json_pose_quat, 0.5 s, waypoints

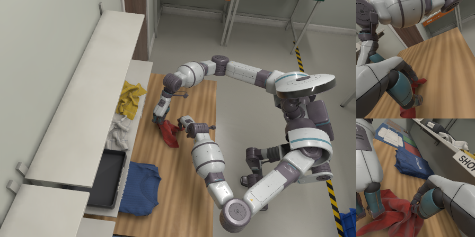R 822 -20 893, 1 0 -100, 51 86 1, 0, tips 22 51 152, 30 69 155, 6 67 153. L 669 11 864, 6 -8 -99, -53 84 -10, 46, tips 22 -25 153, 30 -91 155, 6 -91 154. Base. Camera 713 890 2194, 1 -59 -81, -99 -10 7
{"right": {"position": [0.822, -0.020, 0.893], "rotation": [0.006, 0.264, 0.964, 0.001], "gripper": 0.000, "thumb": [0.022, 0.051, 0.152], "index": [0.030, 0.069, 0.155], "middle": [0.006, 0.067, 0.153]}, "left": {"position": [0.669, 0.011, 0.864], "rotation": [0.018, -0.278, 0.959, -0.049], "gripper": 0.046, "thumb": [0.022, -0.025, 0.153], "index": [0.030, -0.091, 0.155], "middle": [0.006, -0.091, 0.154]}, "base": [0.000, 0.000, 0.000]}

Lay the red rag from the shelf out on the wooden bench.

{"right": {"position": [0.822, -0.021, 0.893], "rotation": [0.005, 0.245, 0.970, 0.000], "thumb": [0.025, 0.071, 0.144], "index": [0.029, 0.053, 0.148], "middle": [0.006, 0.061, 0.151]}, "left": {"position": [0.683, -0.032, 0.853], "rotation": [0.001, -0.139, 0.990, -0.002], "gripper": 0.043, "thumb": [0.022, -0.028, 0.153], "index": [0.030, -0.088, 0.155], "middle": [0.006, -0.090, 0.154]}}
